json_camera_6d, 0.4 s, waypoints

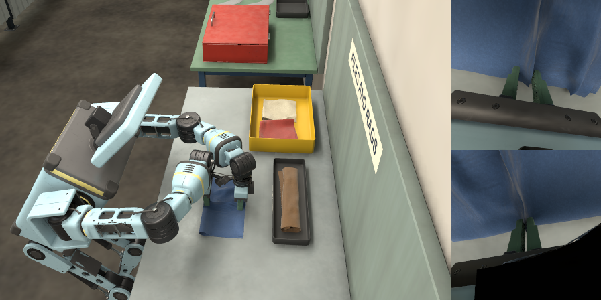R -69 195 1688, 7 76 64, -8 65 -76, 6. L 58 206 1688, -1 75 66, 8 -65 75, 23. Base. Camera 1276, -3 -76 -65
{"right": {"position": [-0.069, 0.195, 1.688], "rotation": [0.994, 0.001, -0.105, -0.081, 0.647, -0.758], "gripper": 0.006}, "left": {"position": [0.058, 0.206, 1.688], "rotation": [-0.997, -0.061, 0.052, 0.079, -0.653, 0.753], "gripper": 0.023}, "base": [0.000, 0.000, 0.000]}

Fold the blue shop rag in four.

{"right": {"position": [-0.069, 0.196, 1.690], "rotation": [0.995, 0.001, -0.104, -0.080, 0.647, -0.758], "gripper": 0.007}, "left": {"position": [0.058, 0.210, 1.691], "rotation": [-0.997, -0.065, 0.048, 0.079, -0.654, 0.753], "gripper": 0.013}, "base": [0.000, 0.000, 0.000]}
